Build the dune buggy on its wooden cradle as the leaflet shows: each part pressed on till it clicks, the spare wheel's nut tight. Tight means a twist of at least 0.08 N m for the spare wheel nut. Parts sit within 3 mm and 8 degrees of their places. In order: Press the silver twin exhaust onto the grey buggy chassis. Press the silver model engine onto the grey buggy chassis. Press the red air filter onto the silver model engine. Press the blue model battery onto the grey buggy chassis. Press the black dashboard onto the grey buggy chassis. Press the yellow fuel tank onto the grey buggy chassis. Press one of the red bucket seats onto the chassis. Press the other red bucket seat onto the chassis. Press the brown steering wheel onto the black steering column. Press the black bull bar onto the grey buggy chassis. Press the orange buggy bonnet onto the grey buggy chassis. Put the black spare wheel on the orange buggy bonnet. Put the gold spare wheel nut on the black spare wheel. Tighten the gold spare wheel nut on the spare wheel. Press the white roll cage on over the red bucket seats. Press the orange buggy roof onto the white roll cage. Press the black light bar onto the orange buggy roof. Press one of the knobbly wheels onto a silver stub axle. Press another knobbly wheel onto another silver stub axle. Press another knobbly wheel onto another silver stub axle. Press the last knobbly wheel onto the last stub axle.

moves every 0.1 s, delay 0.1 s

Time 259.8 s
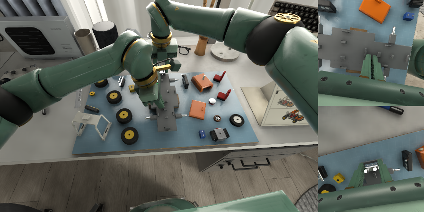C555 R501602360500600499600500506033e557541315 L502601318531595500499501400004e420561288 E491556

hold
R500497499 L511490505503498498500
R500495499 L524482512506495496500e517499505
R500494499 L540487520510492494500e530505505
R499495498500499500500 L548501524512490493500
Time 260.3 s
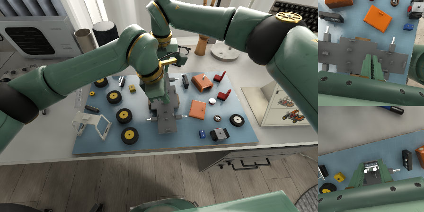C555 R501600360500600499600500506033e557541315 L508597322534594507503506400004e423560289 E491556

L537512520509492494500
L517518511505496497500
L504514505
L499506501
L496500499
